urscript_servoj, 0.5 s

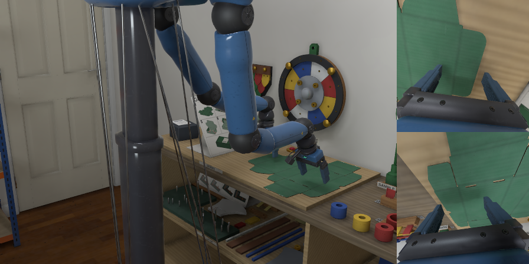R joints -13 4 87 -3 -67 6, 542 -120 71, 40 5 -91, -12 99 0, 94. L joints 2 27 55 4 -81 4, 586 221 53, 1 -6 -100, -12 99 -6, 94. Torso joints 783. Base. Camera -583 -1170 685, 48 83 -29, 86 -50 0
servoj([-0.2255, 0.0720, 1.5120, -0.0467, -1.1668, 0.1132]) # right
rq_move(0) # right
servoj([0.0380, 0.4646, 0.9589, 0.0624, -1.4168, 0.0726]) # left
rq_move(0) # left
set_torso([0.783])
set_base([0.000, 0.000, 0.0000])

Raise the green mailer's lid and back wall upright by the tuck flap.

servoj([-0.2181, 0.1104, 1.3086, -0.0460, -1.0058, 0.1133]) # right
servoj([0.0368, 0.4756, 0.9352, 0.0620, -1.4082, 0.0821]) # left
set_base([0.000, 0.000, -0.0003])
